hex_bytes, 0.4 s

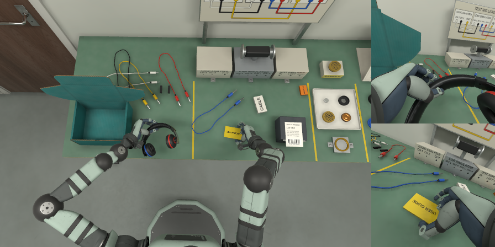R 238 1237 298, -48 87 7, 17 1 99, 41, tips 13 3 97, 12 76 99, 5 37 62, -8 34 55. L -136 1105 301, 80 56 20, 24 1 -97, 11, tips 13 -24 104, 18 -48 105, 3 -47 105, -10 -45 102. Base. Camera 1260, 0 96 27, 100 0 0

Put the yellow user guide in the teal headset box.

7FD8107FA8008008007DF8008008008008008008008008008008008007FD7FF80E800800800FFF800800800800800800800800800800800800800800800
